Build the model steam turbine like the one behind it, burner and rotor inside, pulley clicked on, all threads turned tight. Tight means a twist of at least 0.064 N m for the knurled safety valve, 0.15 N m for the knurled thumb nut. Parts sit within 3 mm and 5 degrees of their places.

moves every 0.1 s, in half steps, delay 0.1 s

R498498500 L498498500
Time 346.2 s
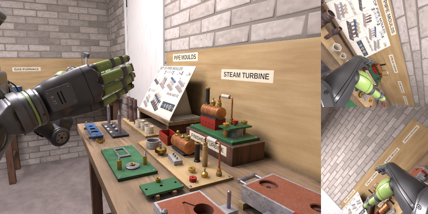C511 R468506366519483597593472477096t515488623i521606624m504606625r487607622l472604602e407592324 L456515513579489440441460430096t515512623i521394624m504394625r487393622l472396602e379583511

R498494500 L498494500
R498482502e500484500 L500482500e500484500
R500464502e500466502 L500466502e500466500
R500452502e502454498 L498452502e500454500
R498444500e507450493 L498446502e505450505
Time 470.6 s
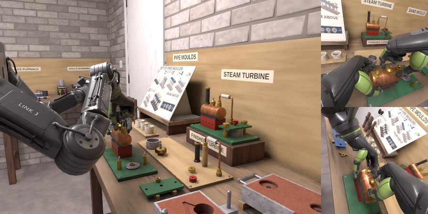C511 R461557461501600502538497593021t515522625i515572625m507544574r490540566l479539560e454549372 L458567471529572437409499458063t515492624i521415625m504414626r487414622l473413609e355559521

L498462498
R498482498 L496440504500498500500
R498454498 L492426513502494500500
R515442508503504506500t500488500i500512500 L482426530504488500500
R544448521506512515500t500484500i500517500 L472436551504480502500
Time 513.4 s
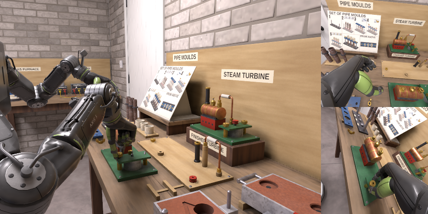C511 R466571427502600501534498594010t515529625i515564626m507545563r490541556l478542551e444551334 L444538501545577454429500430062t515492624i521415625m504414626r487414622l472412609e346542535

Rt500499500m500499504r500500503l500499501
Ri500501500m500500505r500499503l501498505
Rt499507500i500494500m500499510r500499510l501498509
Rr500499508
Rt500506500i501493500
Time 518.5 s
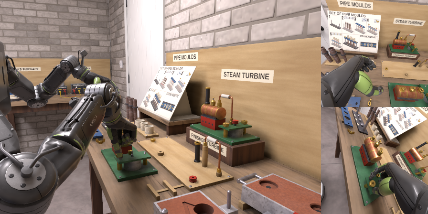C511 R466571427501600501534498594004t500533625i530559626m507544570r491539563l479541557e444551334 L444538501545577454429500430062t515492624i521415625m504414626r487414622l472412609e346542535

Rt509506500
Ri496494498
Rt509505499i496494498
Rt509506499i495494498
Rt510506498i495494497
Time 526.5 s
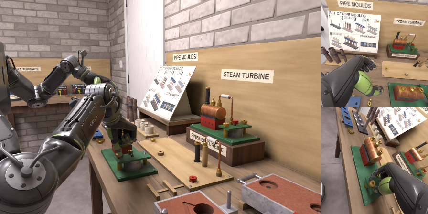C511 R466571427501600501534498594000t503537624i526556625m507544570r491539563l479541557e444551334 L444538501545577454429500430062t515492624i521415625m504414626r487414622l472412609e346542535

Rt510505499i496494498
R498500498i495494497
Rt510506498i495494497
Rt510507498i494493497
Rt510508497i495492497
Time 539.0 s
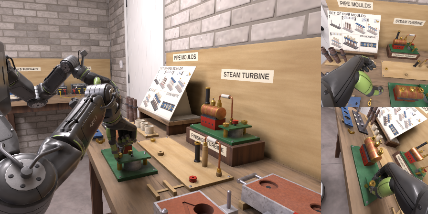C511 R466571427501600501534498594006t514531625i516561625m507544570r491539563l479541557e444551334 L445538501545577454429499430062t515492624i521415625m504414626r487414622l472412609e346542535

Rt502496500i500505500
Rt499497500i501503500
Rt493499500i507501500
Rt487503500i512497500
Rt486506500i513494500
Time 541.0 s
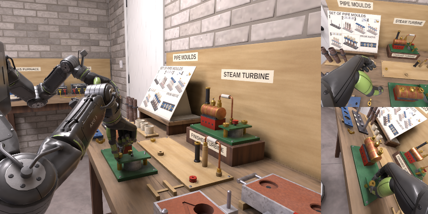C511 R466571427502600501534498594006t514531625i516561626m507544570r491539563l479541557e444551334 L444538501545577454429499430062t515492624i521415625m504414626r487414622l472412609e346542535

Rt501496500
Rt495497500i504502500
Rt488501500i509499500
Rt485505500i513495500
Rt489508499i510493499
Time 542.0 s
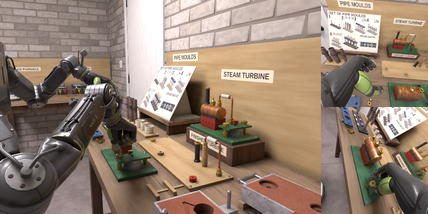C511 R466571427502600501534498594000t503536624i527556625m507544570r491539563l479541557e444551334 L444538501545577454429500430062t515492624i521415625m504414626r487414622l472412609e346542535

Ri496494497
Rt509506498i495494497
Rt510507498i495494497
Rt510507498i494493497
Rt510508497i495492497
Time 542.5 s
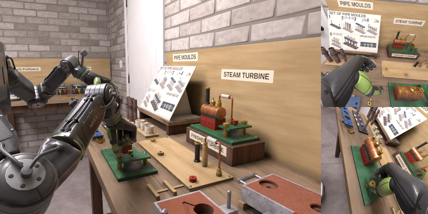C511 R466571427502600501534498594004t508532625i522559626m507544570r491539563l479541557e444551334 L444538501545577454429499430062t515492624i521415625m504414626r487414622l472412609e346542535

Rt509509497i496491497
Rt508510497i498491497
Rt503500500i498501500
R498498498t502497500i499504500
Rt501496500i499505500
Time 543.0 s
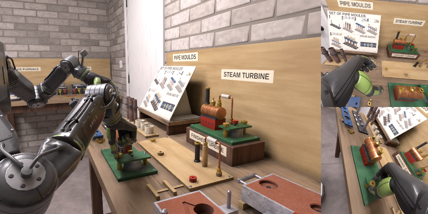C511 R466571427502600501534498594008t515530625i515562626m507544570r491539563l479541557e444551334 L444538501545577454429500430062t515492624i521415625m504414626r487414622l472412609e346542535

Rt498497500i502503500
Rt491499500i508500500
Rt486504500i512496500
Rt486507500i512494500
Rt493508499i506493499
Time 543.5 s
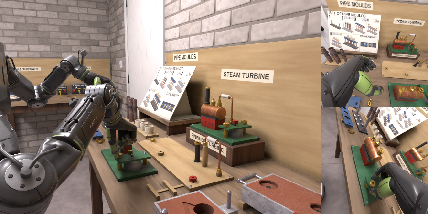C511 R466571427501600501534498594010t505529625i525563626m507544570r491539563l479541557e444551334 L444538501545577454429500430062t515492624i521415625m504414626r487414622l472412609e346542535

Rt502509499i500492498
Rt508510499i495490498
Rt508509499i495490498
Rt508505500i496493499
Rt509505499i496494497
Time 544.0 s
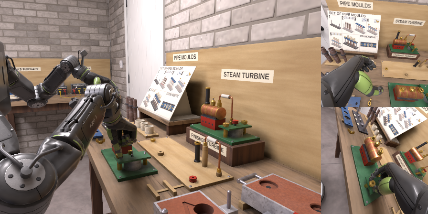C511 R466571427502600501534498594000t503537624i527556626m507544570r491539563l479541557e444551334 L444538501545577454429500430062t515492624i521415625m504414626r487414622l472412609e346542535

Rt510505499i495494497
Rt510506498i495494497
Rt510507498i494493497
Rt510508498
Rt510509497i495492497
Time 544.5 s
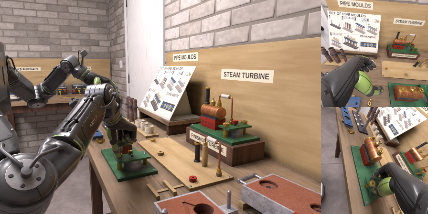C511 R466571427502600501534498594005t509532625i520560626m507544570r491539563l479541557e444551334 L444538501545577454429499430062t515492624i521415625m504414626r487414622l472412609e346542535

Rt509510497
hold
Rt503498500i499502500
Rt502495500i500505500
Rt500496500
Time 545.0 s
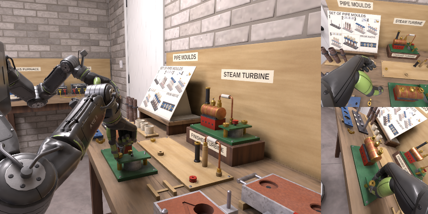C511 R466571427502600501534498594007t515530625i515562626m507544570r491539563l479541557e444551334 L445538501545577454429500430062t515492624i521415625m504414626r487414622l472412609e346542535

Rt494498500i505502500
Rt488502500i511498500
Rt485506500i513494500
Rt490507499i509493499
Rt498509499i502492499
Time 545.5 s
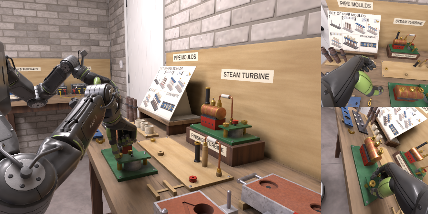C511 R466571427501600501534498594010t505529625i526563626m507544570r491539563l479541557e444551334 L444538501545577454429500430062t515492624i521415625m504414626r487414622l472412609e346542535

Rt505510499i496491498
Rt508510499i494490498
Rt509506500i496493498
Ri496494498
Rt509505499i496494497
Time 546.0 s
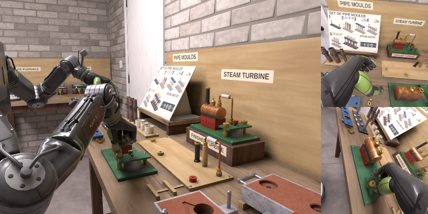C511 R466571427501600501534498594000t503536624i526556626m507544570r491539563l479541557e444551334 L444538501545577454429500430062t515492624i521415625m504414626r487414622l472412609e346542535

Rt510505498i495494497
Rt510506498i494493497
Rt510507498i494493497
Rt510508497i495492497
Rt509510497
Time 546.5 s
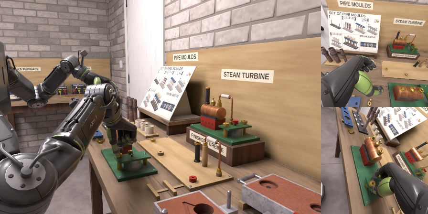C511 R466571427502600501534498594006t510531625i519561626m507544570r491539563l479541557e444551334 L444538501545577454429499430062t515492624i521415625m504414626r487414622l472412609e346542535

hold
Rt503499500i499501500
Rt502496500i498504500
Rt502496500i499505500
Rt497497500i503503500
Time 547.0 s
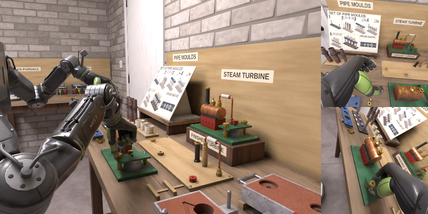C511 R466571427501600501534498594010t516528625i515564626m507544570r491539563l479541557e444551334 L444538501545577454429500430062t515492624i521415625m504414626r487414622l472412609e346542535

Rt490500500i509500500
Rt486505500i513495500
Rt487507499i511493499
Rt495508499i505492499
Rt502509499i498491498
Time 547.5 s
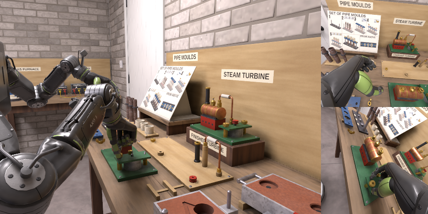C511 R466571427501600501534498594007t503530625i528562626m507544570r491539563l479541557e444551334 L444538501545577454429500430062t515492624i521415625m504414626r487414622l472412609e346542535

Rt508510499i495490498
Rt509506500i495493498
hold
Rt509505500i496494498
Rt509506498i495494497
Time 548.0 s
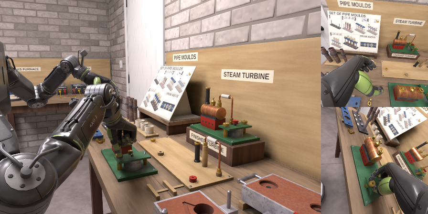C511 R466571427502600501534498594000t504535625i526557625m507544570r491539563l479541557e444551334 L444538501545577454429500430062t515492624i521415625m504414626r487414622l472412609e346542535

Rt510506498i495494497
Rt510507498i494493497
Rt510508497i494492497
Rt509509497
Rt508510497i498491497
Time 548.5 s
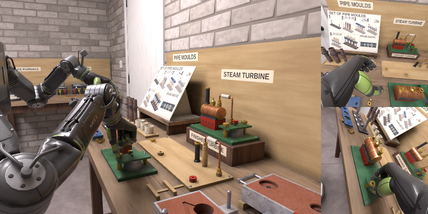C511 R466571427502600501534498594006t512531625i518561626m507544570r491539563l479541557e444551334 L444538501545577454429499430062t515492624i521415625m504414626r487414622l472412609e346542535

Rt504500500i499501500
Rt503497500i499503500
Rt502496500i499505500
Rt499497500i501503500
Rt492499500i506501500
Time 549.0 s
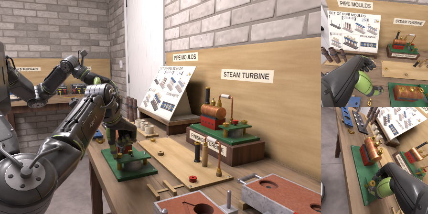C511 R466571427501600501534498594010t516528625i515564626m507544570r491539563l479541557e444551334 L444538501545577454429500430062t515492624i521415625m504414626r487414622l472412609e346542535

Rt487503500i512497500
Rt486506500i513494500
Rt492507499i508493499
Rt499509499i500492498
Rt506510499i495490498
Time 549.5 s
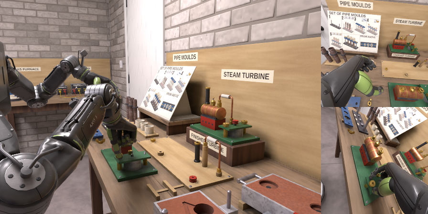C511 R466571427501600501534498594005t501532625i530560626m507544570r491539563l479541557e444551334 L444538501545577454429500430062t515492624i521415625m504414626r487414622l472412609e346542535

Rt508510499i494490498
Rt509506500i496493499
Ri496494498
Rt509505499i495494497
Rt510506498
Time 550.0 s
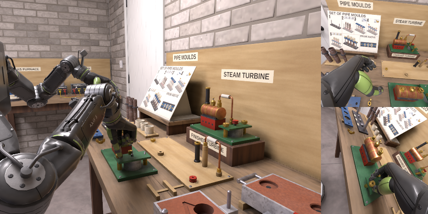C511 R466571427502600501534498594000t504535625i526557626m507544570r491539563l479541557e444551334 L444538501545577454429500430062t515492624i521415625m504414626r487414622l472412609e346542535

Rt510506497i494493496
R498500498t511508497
Ri495492497
Rt509510497
hold
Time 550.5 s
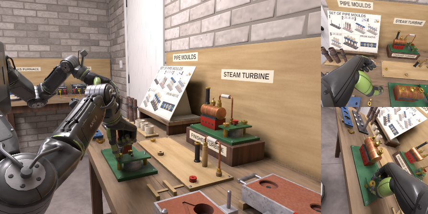C511 R466571427502600501534498594006t512531625i517561626m507544570r491539563l479541557e444551334 L444538501545577454429499430062t515492624i521415625m504414626r487414622l472412609e346542535

Rt503498500i498501500
Rt502495500i499504500
Rt500495500
Rt495497500i504502500
Rt489501500i510499500
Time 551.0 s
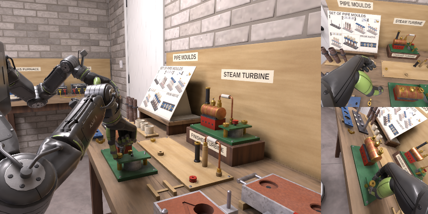C511 R466571427501600501534498594012t516527625i515565626m507544570r491539563l479541557e444551334 L444538501545577454429500430062t515492624i521415625m504414626r487414622l472412609e346542535

Rt486506500i513495500
Rt489508500i510493500
Rt496508500i503493499
Rt504510499i497491498
Rt508510499i494490497
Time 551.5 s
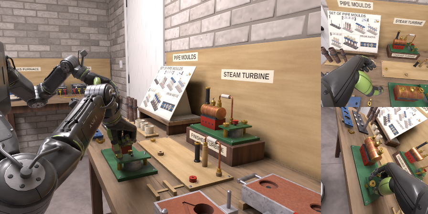C511 R466571427501600501534498594001t501534625i529558625m507544570r491539563l479541557e444551334 L444538501545577454429500430062t515492624i521415625m504414626r487414622l472412609e346542535

Rt509506499i496493498
Ri496494498
Rt509505499
Rt509506498i495494497
Rt510506498i495494497
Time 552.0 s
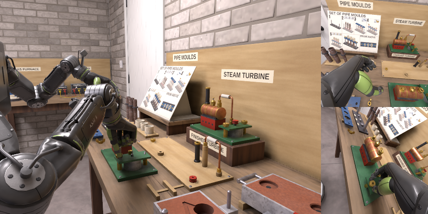C511 R466571427502600501534498594001t505535625i525557626m507544570r491539563l479541557e444551334 L444538501545577454429500430062t515492624i521415625m504414626r487414622l472412609e346542535

Rt510507498i494493497
Rt510508498i495492497
Rt509509497i496491497
Rt508510497
Rt504500500i499501500
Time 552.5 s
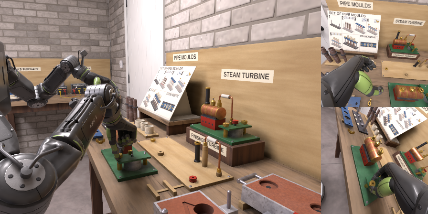C511 R466571427502600501534498594006t513531625i517561626m507544570r491539563l479541557e444551334 L444538501545577454429500430062t515492624i521415625m504414626r487414622l472412609e346542535

Rt502497500i499503500
Rt501495500i499504500
Rt498496499i502503499
Rt491499500i507501500
Rt486504500i512497500
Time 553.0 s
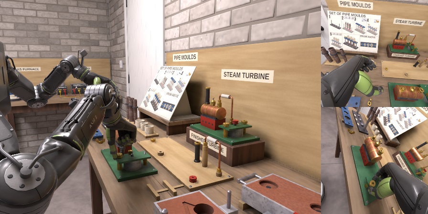C511 R466571427502600501534498594013t516527625i515565626m507544570r491539563l479541557e444551334 L444538501545577454429500430062t515492624i521415625m504414626r487414622l472412609e346542535

Rt486507500i512494500
Rt493508499i507492499
Rt502509499i500491498
Rt508510499i495490498
Rt508510499i494491498
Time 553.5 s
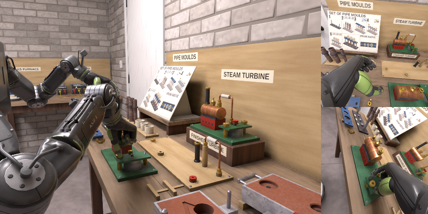C511 R466571427502600501534498594001t501535624i529557625m507544570r491539563l479541557e444551334 L444538501545577454429500430062t515492624i521415625m504414626r487414622l472412609e346542535

Rt508506500i495494499
Rt509505500i496494498
Rt510505499i496494497
Rt510506498i496494497
Rt510507498i495493497
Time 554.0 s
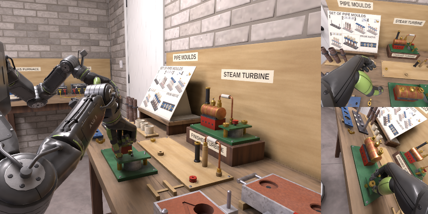C511 R466571427502600501534498594001t505534625i525558626m507544570r491539563l479541557e444551334 L444538501545577454429500430062t515492624i521415625m504414626r487414622l472412609e346542535

Rt510508497i495493497
Rt510509497i495492497
hold
Rt507510497
Rt503498500i499502500
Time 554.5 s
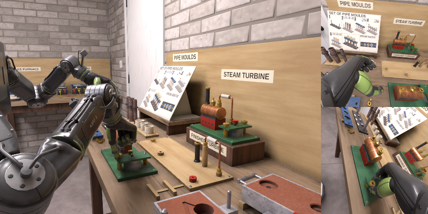C511 R466571427502600501534498594006t514531625i516561626m507544570r491539563l479541557e444551334 L444538501545577454429499430062t515492624i521415625m504414626r487414622l472412609e346542535

Rt502495500i499505500
Rt500496500
Rt494498500i505502500
Rt488502500i511498500
Rt485506500i513494500
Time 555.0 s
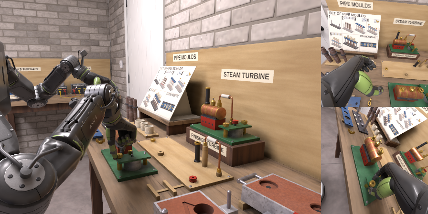C511 R466571427501600501534498594013t515527625i516566626m507544570r491539563l479541557e444551334 L444538501545577454429500430062t515492624i521415625m504414626r487414622l472412609e346542535

Rt490507499i509493499
Rt498508499i502492499
Rt505510499i496491498
Rt508510499i494490497
Rt508506500i495493498
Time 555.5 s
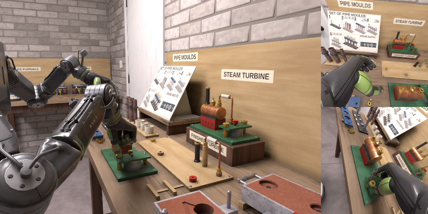C511 R466571427502600501534498594000t502536624i528556625m507544570r491539563l479541557e444551334 L444538501545577454429500430062t515492624i521415625m504414626r487414622l472412609e346542535

Rt508505500i496494498
Rt509505499i496494498
Rt510506498i496494497
Rt510506498i495493497
Rt510507498i495493497
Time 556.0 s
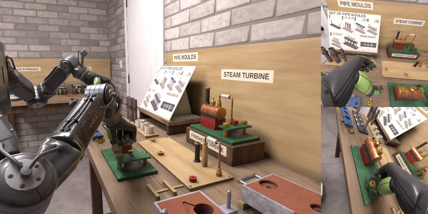C511 R466571427502600501534498594003t507533625i523559626m507544570r491539563l479541557e444551334 L444538501545577454429500430062t515492624i521415625m504414626r487414622l472412609e346542535

Rt510508497i495492497
R498500498i496491497
Rt507510497
Rt503499500i498501500
Rt502496500i499504500
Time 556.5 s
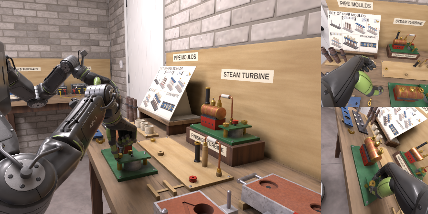C511 R466571427502600501534498594006t515531624i516561626m507544570r491539563l479541557e444551334 L444538501545577454429500430062t515492624i521415625m504414626r487414622l472412609e346542535

Rt501496500i499505500
Rt496497500i503503500
Rt490500500i509500500
Rt486505500i513495500
Rt488507500i512493500
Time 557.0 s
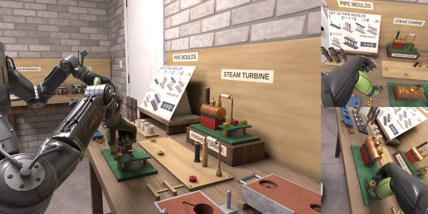C511 R466571427501600501534498594013t512527625i519566626m507544570r491539563l479541557e444551334 L444538501545577454429500430062t515492624i521415625m504414626r487414622l472412609e346542535

Rt495508499i505492499
Rt503509499i498491498
Rt508510499i494490497
Rt509506500
Ri496494498
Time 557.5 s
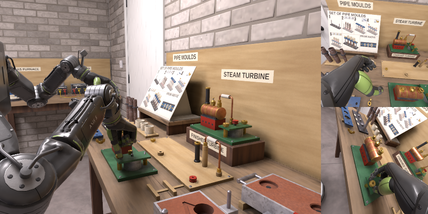C511 R466571427501600501534498594000t503536624i527556625m507544570r491539563l479541557e444551334 L444538501545577454429500430062t515492624i521415625m504414626r487414622l472412609e346542535

Rt509505499i496494498
Ri495494497
Rt510506498i495494497
Rt510507498i495493497
Rt510508497i495492497
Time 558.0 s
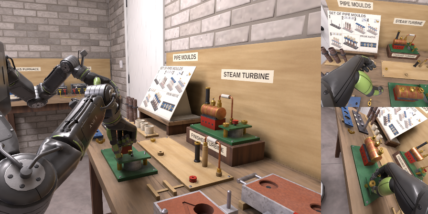C511 R466571427502600501534498594004t508533625i522560626m507544570r491539563l479541557e444551334 L444538501545577454429500430062t515492624i521415625m504414626r487414622l472412609e346542535

Rt509509497i495491497
Rt508510497i497491497
Rt504500500i498500500
Rt502497500i499503500
Rt501495500i499504500
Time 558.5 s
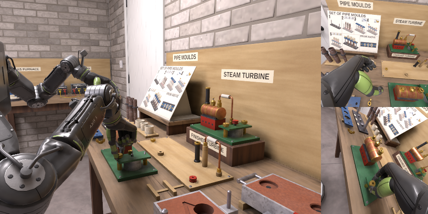C511 R466571427502600501534498594007t515531625i515562626m507544570r491539563l479541557e444551334 L444538501545577454429499430062t515492624i521415625m504414626r487414622l472412609e346542535

Rt499496499i501503499
Rt493499500i507501500
Rt487503500i512497500
Rt486507500i513494500
Rt492508500i508493500
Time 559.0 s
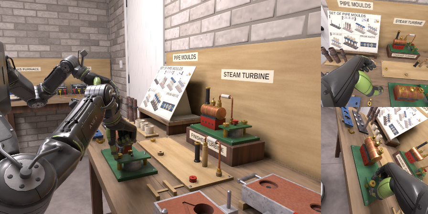C511 R466571427501600501534498594011t506528625i525564626m507544570r491539563l479541557e444551334 L444538501545577454429500430062t515492624i521415625m504414626r487414622l472412609e346542535

Rt500509500i501492499
Rt506510499i495490498
Rt508510499i494490497
Rt508505499i495494498
Rt509505499
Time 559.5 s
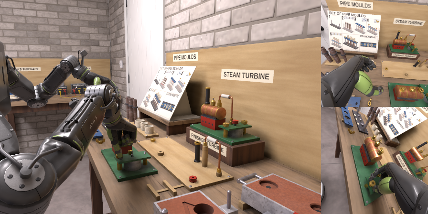C511 R466571427501600501534498594000t503537625i527556625m507544570r491539563l479541557e444551334 L444538501545577454429500430062t515492624i521415625m504414626r487414622l472412609e346542535

Rt509505499i495494498
Rt509506498i495494497
Rt510507498i495494497
Rt510508497i495493496
Rt510509497i495492497
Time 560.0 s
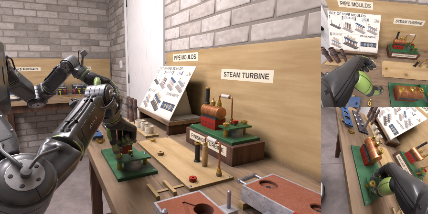C511 R466571427502600501534498594004t509532625i521560626m507544570r491539563l479541557e444551334 L444538501545577454429500430062t515492624i521415625m504414626r487414622l472412609e346542535

hold
Rt507510497
Rt503498500i499501500
Rt502495500i499504500
Rt500495500
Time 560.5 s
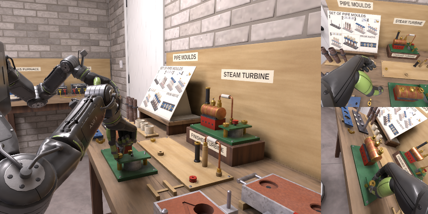C511 R466571427502600501534498594008t516530625i515563626m507544570r491539563l479541557e444551334 L444538501545577454429500430062t515492624i521415625m504414626r487414622l472412609e346542535

Rt495497500i504502500
Rt489501500i510499500
Rt485506500i513495500
Rt489508500i510493500
Rt496509499i503493499
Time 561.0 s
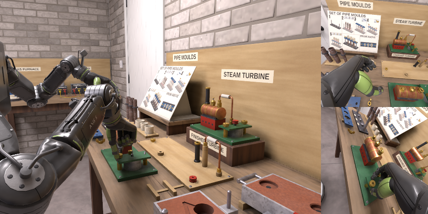C511 R466571427502600501534498594011t506528625i525564626m507544570r491539563l479541557e444551334 L444538501545577454429500430062t515492624i521415625m504414626r487414622l472412609e346542535

Rt504510499i497491498
Rt508510499i495490497
Rt509506500i496493498
Ri496494498
Rt509505499i496494498
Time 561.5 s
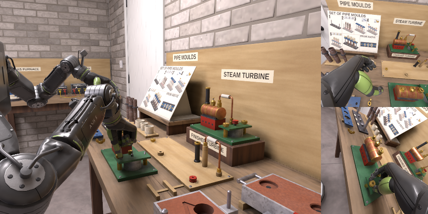C511 R466571427502600501534498594000t503537625i527556625m507544570r491539563l479541557e444551334 L444538501545577454429500430062t515492624i521415625m504414626r487414622l472412609e346542535

Rt509505498i495494497
Rt510506498i494494497
Rt510507498i494493497
Rt510508497i495492497
Rt510509497i497491497
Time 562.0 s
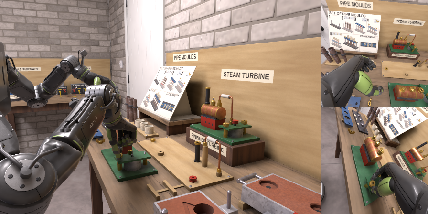C511 R466571427502600501534498594005t509532625i519561626m507544570r491539563l479541557e444551334 L444538501545577454429500430062t515492624i521415625m504414626r487414622l472412609e346542535

hold
Rt504499500i498501500
Rt503497500i499504500
Rt502496500i499505500
Rt498497500i502503500
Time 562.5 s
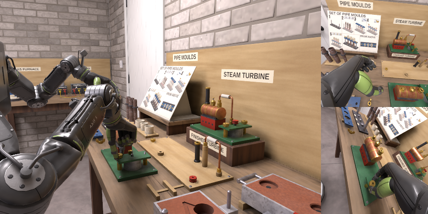C511 R466571427501600501534498594009t515529625i515563626m507544570r491539563l479541557e444551334 L444538501545577454429500430062t515492624i521415625m504414626r487414622l472412609e346542535

Rt491499500i507500500
Rt486504500i512496500
Rt486507500i512493500
Rt493508499i506493499
Rt502509499i500492498
